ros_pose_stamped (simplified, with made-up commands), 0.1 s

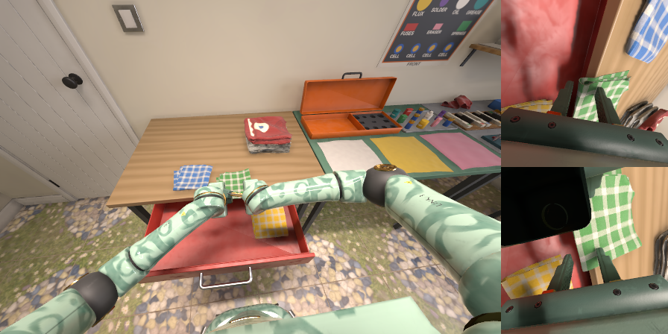R 505 -48 786, 56 9 -82, 83 -1 56, 40. L 509 44 787, 56 -10 -82, 82 -1 57, 38. Base. Head -8 48. Camera 154 -11 1346, 66 -9 -74, -14 -99 0
right_pose: {position: {x: 0.5055, y: -0.0480, z: 0.7862}, orientation: {x: 0.669, y: 0.681, z: 0.241, w: 0.176}}
right_gripper: {position: 0.0400}
left_pose: {position: {x: 0.5095, y: 0.0444, z: 0.7866}, orientation: {x: 0.688, y: 0.661, z: 0.176, w: 0.243}}
left_gripper: {position: 0.0376}
base: {forward: 0.0000, left: 0.0000, turn_left: 0.000}
head: {pan: -0.139, tilt: 0.837}

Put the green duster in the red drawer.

right_pose: {position: {x: 0.5058, y: -0.0471, z: 0.7838}, orientation: {x: 0.651, y: 0.668, z: 0.284, w: 0.221}}
right_gripper: {position: 0.0370}
left_pose: {position: {x: 0.5086, y: 0.0445, z: 0.7841}, orientation: {x: 0.675, y: 0.643, z: 0.220, w: 0.287}}
base: {forward: 0.0000, left: 0.0003, turn_left: 0.000}
